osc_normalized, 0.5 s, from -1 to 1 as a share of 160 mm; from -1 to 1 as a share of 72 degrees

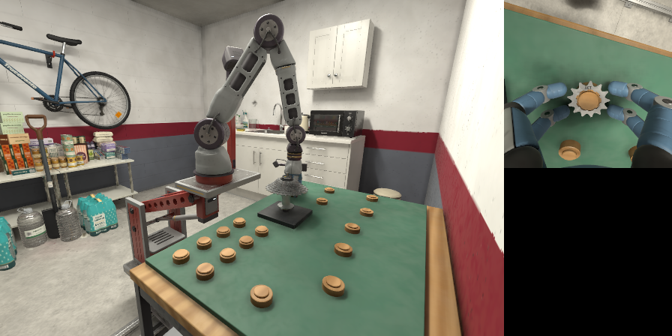R 583 175 21, 1 0 -100, -27 96 0, 53, tips 18 -35 134, 18 34 134, -18 35 134, -18 -35 135. Camera 994 -657 359, -59 77 -24, 80 61 1

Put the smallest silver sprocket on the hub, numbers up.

[0.000, 0.000, 0.000, 0.000, 0.000, 0.000, 0.41, 0.000, -0.004, 0.007, 0.000, -0.044, -0.011, 0.000, -0.042, -0.011, 0.000, 0.036, -0.017]
